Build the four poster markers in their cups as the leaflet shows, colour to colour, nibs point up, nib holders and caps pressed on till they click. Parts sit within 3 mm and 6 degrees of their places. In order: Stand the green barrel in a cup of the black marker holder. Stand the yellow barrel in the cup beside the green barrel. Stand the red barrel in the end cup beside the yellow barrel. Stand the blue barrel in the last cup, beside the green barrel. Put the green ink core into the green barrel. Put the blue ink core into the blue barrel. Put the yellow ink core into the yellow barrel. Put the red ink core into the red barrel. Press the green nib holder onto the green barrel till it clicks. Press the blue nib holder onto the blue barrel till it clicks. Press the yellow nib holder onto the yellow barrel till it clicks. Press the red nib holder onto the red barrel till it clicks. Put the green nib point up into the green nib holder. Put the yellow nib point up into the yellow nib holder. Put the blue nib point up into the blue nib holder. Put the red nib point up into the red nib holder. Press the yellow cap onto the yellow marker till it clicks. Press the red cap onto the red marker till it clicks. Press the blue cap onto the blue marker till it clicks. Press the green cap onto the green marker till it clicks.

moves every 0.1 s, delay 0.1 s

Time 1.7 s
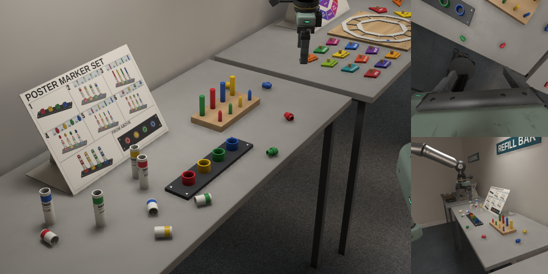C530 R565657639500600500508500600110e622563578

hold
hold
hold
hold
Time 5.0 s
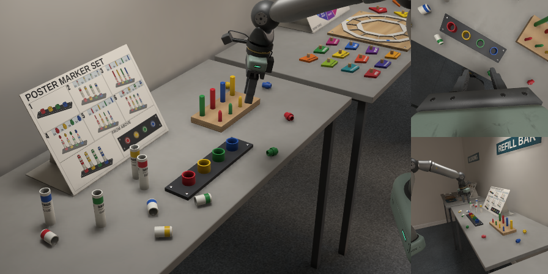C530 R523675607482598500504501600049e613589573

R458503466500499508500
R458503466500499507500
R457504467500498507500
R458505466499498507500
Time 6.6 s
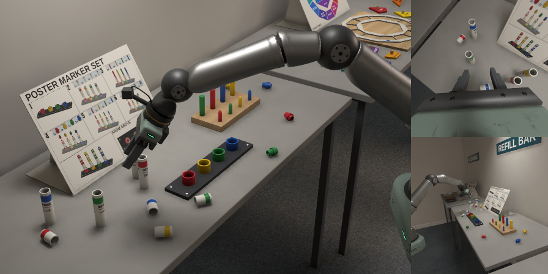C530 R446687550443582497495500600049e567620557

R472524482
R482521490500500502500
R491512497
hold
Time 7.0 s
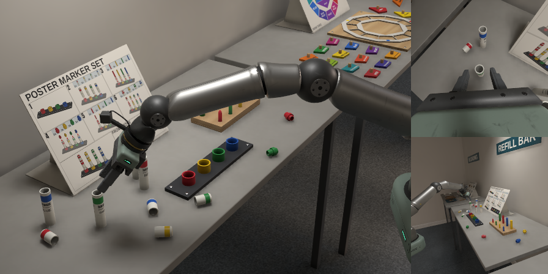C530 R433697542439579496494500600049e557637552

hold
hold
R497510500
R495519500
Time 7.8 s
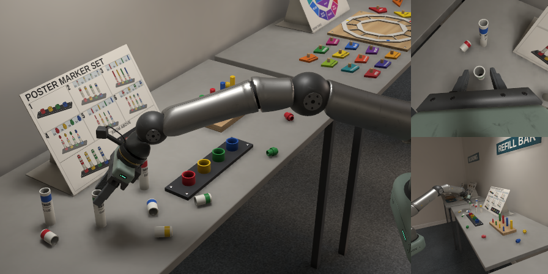C530 R430707541439579496494500600049e554644551

hold
hold
R500499500500500500460
R500500500500500500460
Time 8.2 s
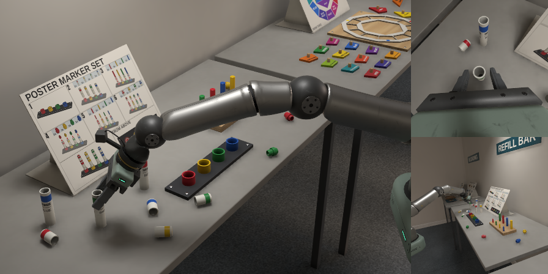C530 R429708541439579496494500600049e554646551

R500500500500500500467
hold
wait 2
R502489502
R505477505
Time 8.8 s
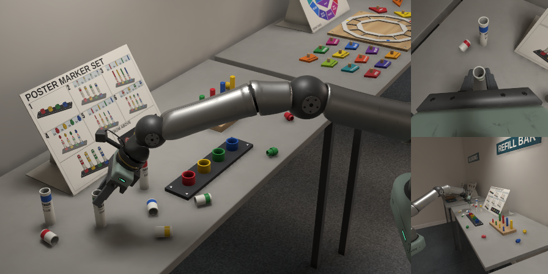C530 R429708541438579496494500600025e554646551

R515471515499502500500
R525474525499505499500
R532477531498506499500
R534483532498506499500
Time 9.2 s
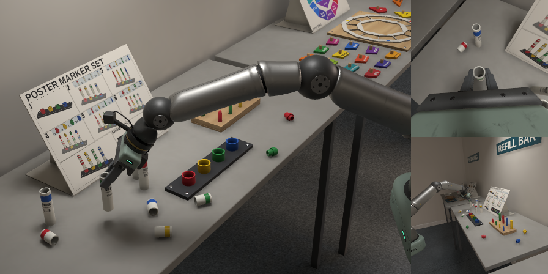C530 R436697548438579498498501600025e560631554

R534488535499506499500
R535490535499507500500
R535492535499507500500
R536492535500506499500
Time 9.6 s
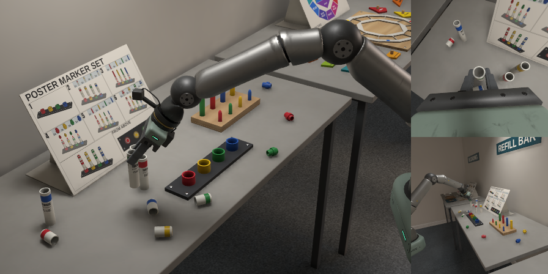C530 R452691562438579502507504600025e573614560

R536495535500506499500
R536496536500507499500
R535497536500507499500
R535498535500507500500
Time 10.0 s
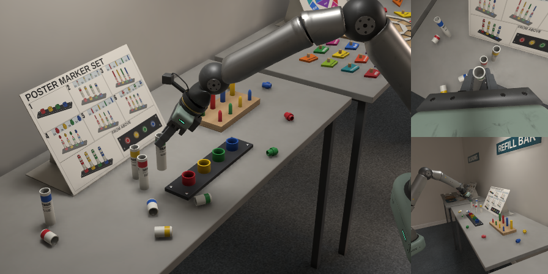C530 R468688578439579508518504598025e585603564

R536500535501507500500
R536501536501506499500
R535503536501506499500
R535505536501507500500
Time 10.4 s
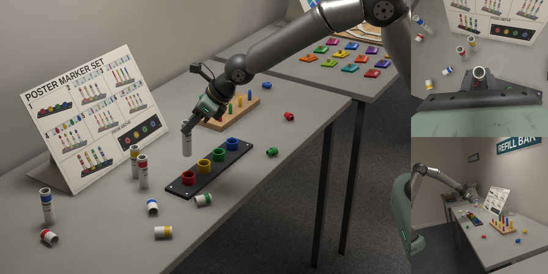C530 R485688593440579515527503596025e596596567

R535508534502506500500
R533511532502505499500
R524514523501504499500
R514515514
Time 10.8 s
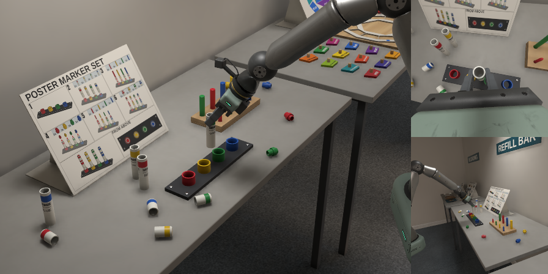C530 R501691608442579522536501593025e603592570

R506510506
R501503502
R500500500
hold
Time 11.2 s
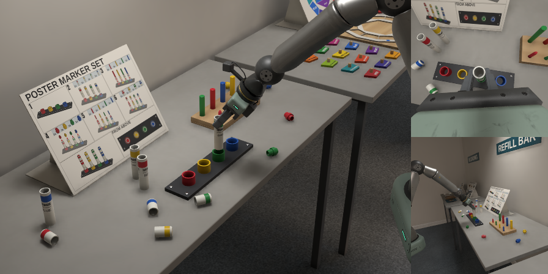C530 R505696612443579523538500593025e603593572

R500501500
R500505500
R500509500
R500509500
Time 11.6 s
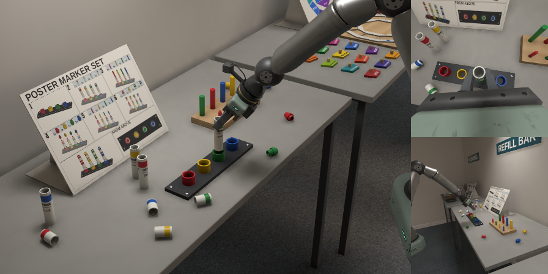C530 R505697612443579523538500593025e603593572

R500509500
R500511500
R500514500
R500512500
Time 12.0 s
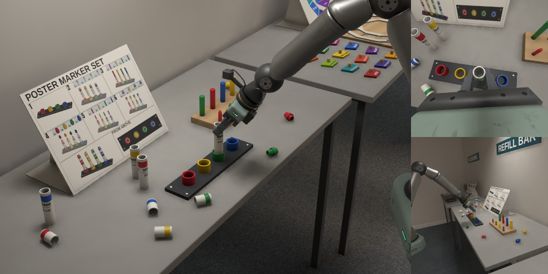C530 R505701612443579523538500593025e600594573

R500509500
hold
hold
hold
R500500500500500500519
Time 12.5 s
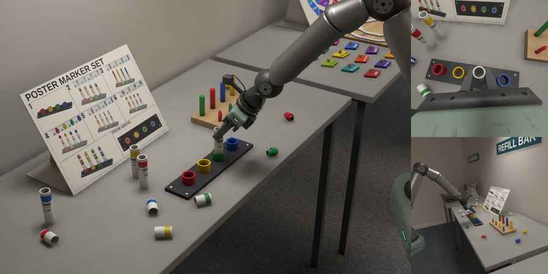C530 R505705612443579523538500593025e598596574

hold
hold
hold
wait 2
R499487500
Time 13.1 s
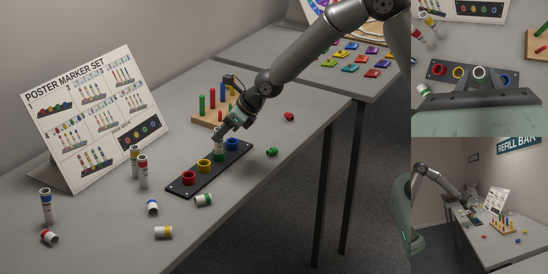C530 R505705612443579523538500593044e598596574

R498473499500500500504
R494462497499501498500
R486457494499502496500
R474459490499501496500
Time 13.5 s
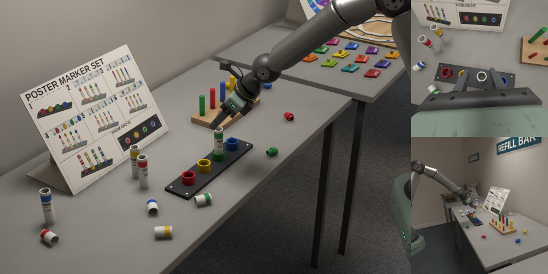C530 R502692611445580523539500592048e603593571

R464468486498501496500
R457482484498502496500e474514497
R453492482499502496500
R452501483499501496500
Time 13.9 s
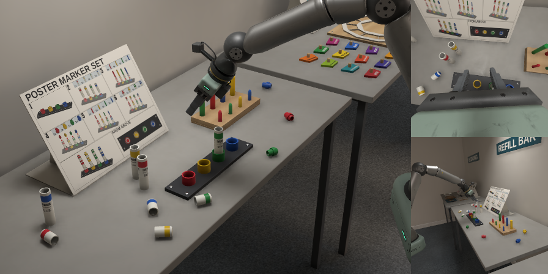C530 R486680605451584522541500591048e597596568

R452509481498501497500
R453516482498501497500
R455520484499501496500
R457525486499501497500
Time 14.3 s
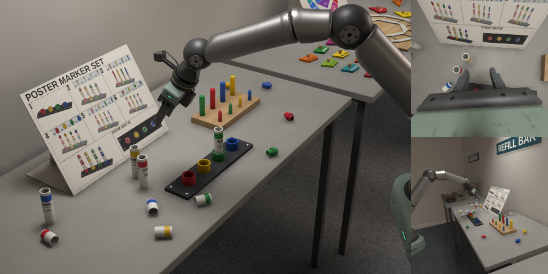C530 R464685598457588520542500591048e578610567

R461529488499502498500
R473527492499501498500
R484522496
R493511499
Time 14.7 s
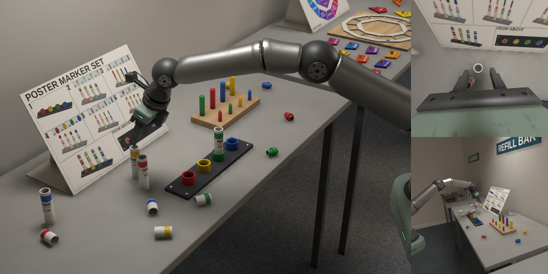C530 R450697594461590520544499590048e562630566

hold
hold
hold
R498510501
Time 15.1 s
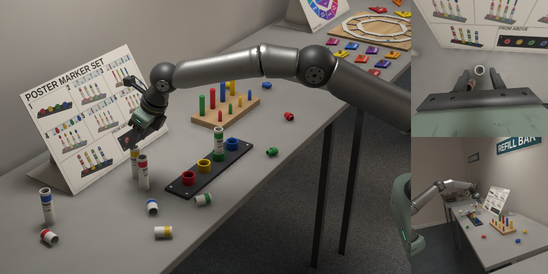C530 R449699593461590520544500590048e560633566

R496519502
R496522502
R497517502
R498512501
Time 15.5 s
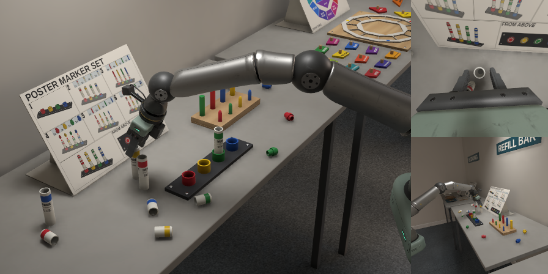C530 R447706594461590520544500590048e558637567

R499506501
R500502500
hold
R500500500500500500460
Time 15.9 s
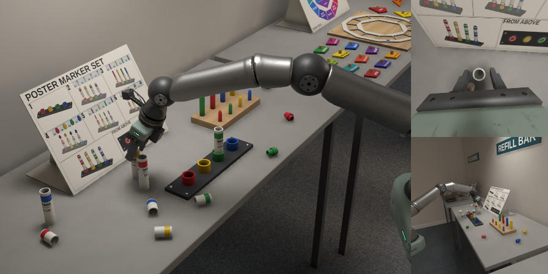C530 R447709594460590520544500590048e557639567

R500500500500500500460
R500500500500500500461
hold
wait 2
R502487500
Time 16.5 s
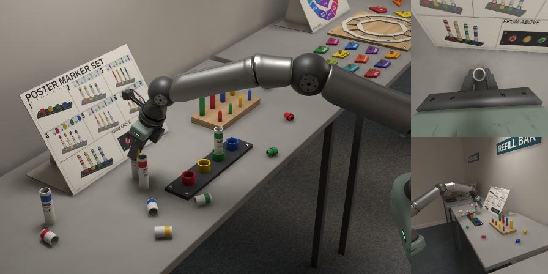C530 R447709594460590520544500590025e557639567

R506474501
R519467502
R533468503500501500500
R544472504
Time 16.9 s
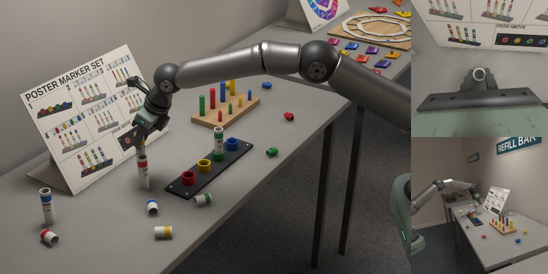C530 R453698595460590520544500590025e562630567

R548481504500501499500
R551489505
R552494505500501499500
R552501505
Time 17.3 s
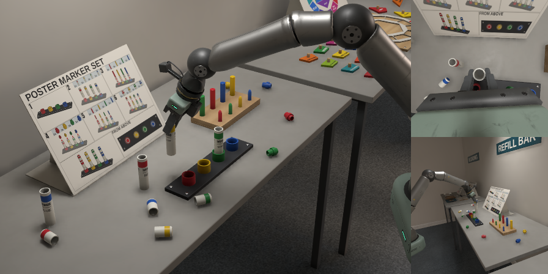C530 R475690596460589520545500589025e579609565

R548508505500501499500
R534514504
R520517502
R508512500
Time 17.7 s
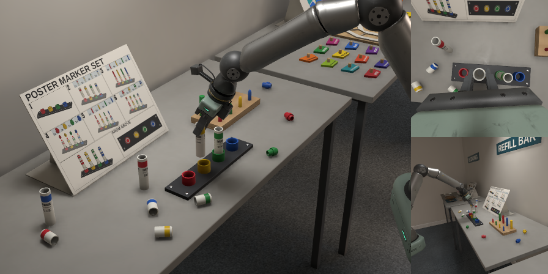C530 R493694598461590521546500589025e592598564

R502504500
hold
hold
R500505500
R500509500
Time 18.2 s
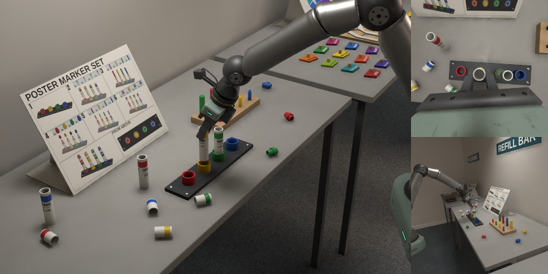C530 R494696598461590521546499589025e592598564

R500510500
R500509500
R500511500
R500513500
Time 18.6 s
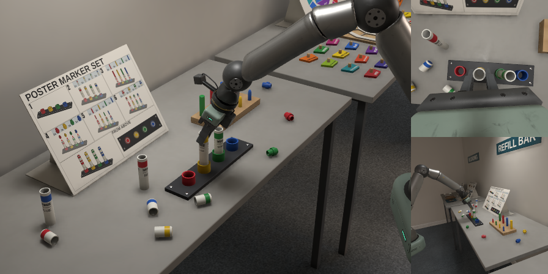C530 R494700598461590521546499589025e590599564

R500512500
R500509500
hold
hold
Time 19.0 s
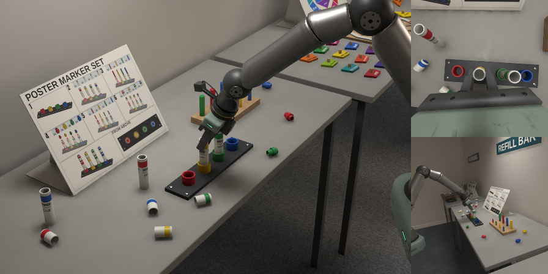C530 R494705598461590521546499589025e588601564

R500500500
hold
R500500500500500500519
hold
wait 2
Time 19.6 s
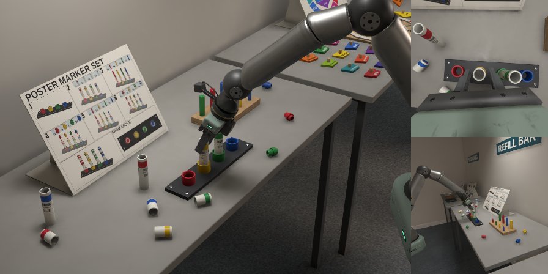C530 R494706598461590521546499589044e588601564

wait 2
R499487500
R498472499500499500504
R494459496500496501500
R487454493500493501500
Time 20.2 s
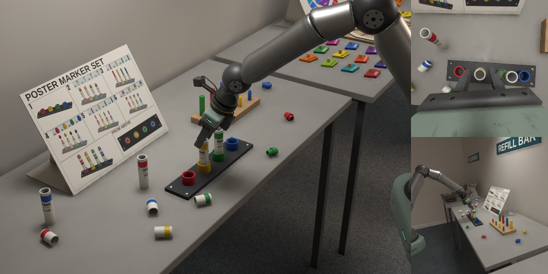C530 R493699597461590521546499589048e590599564

R477456488500492501500
R468463483500492501500
R460476479500491501500
R455490478501491502500
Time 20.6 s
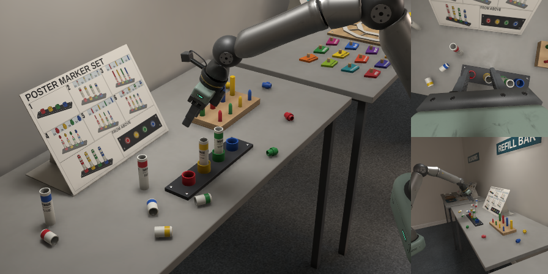C530 R484680592457589516535500594048e592598565

R454507479501492502500
R457521480500492501500
R463533485500492502500
R471540490500492502500
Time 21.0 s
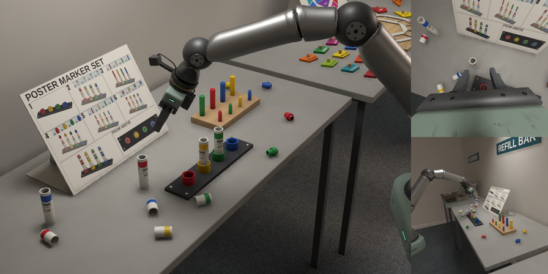C530 R464682584454588511522500597048e578609565

R481537495500494501500
R490529499500497501500
R496515500
hold
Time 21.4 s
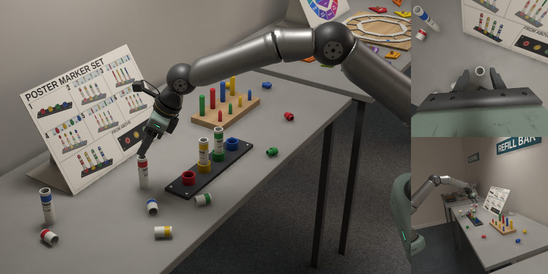C530 R454697581452588507514500599048e569620567

hold
R499506501
R498512501
R497514501
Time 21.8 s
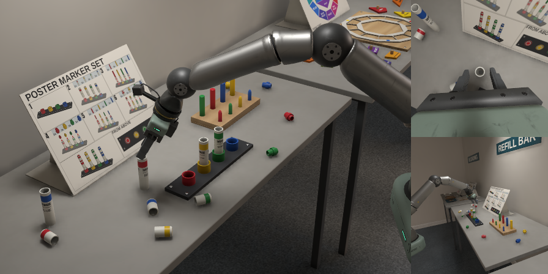C530 R454699581452587507514500599048e568621567

R498511500
R498507500
R499504500
hold
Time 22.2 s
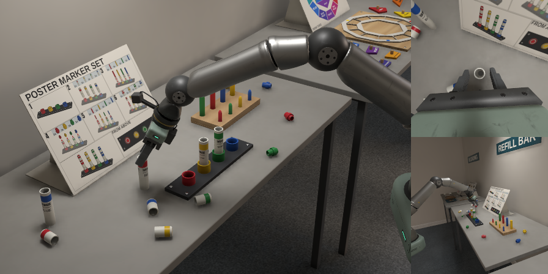C530 R453704581452587507514500599048e566623568

hold
R500500500500500500460
R500500500500500500460
R500500500500500500461
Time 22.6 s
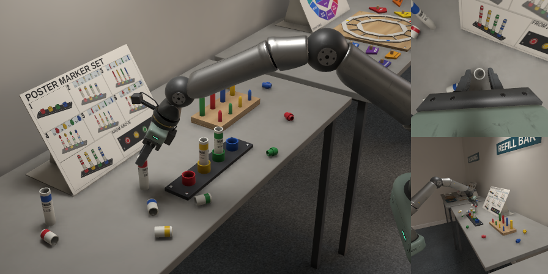C530 R453705581452587507514500599026e566624568

hold
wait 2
R498488496
R494476490501499502500
R486474475503495506500
